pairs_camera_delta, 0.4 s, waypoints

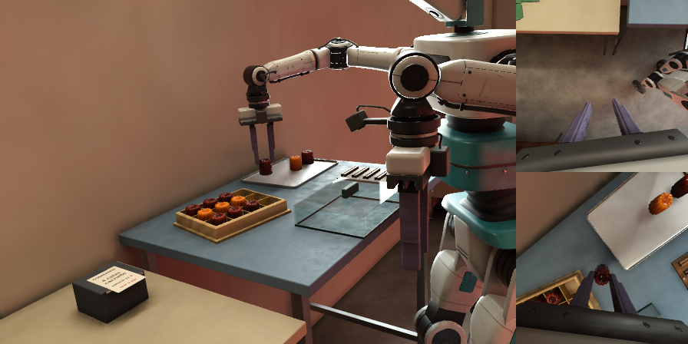R 21 -40 1550, 11 95 28, 99 -14 10, 37. L 232 118 731, 10 96 27, 47 -29 84, 50. Base. Camera 508, -10 -96 -28

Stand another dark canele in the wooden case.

R: position x=-76 y=+35 z=-86 rotation rx=+1.0 ry=+11.2 rz=+3.6 grip=-1 | L: position x=+0 y=+0 z=+0 rotation rx=+0.1 ry=+0.0 rz=+0.0 | base forward=+0 left=+0 turn_left=+0.0
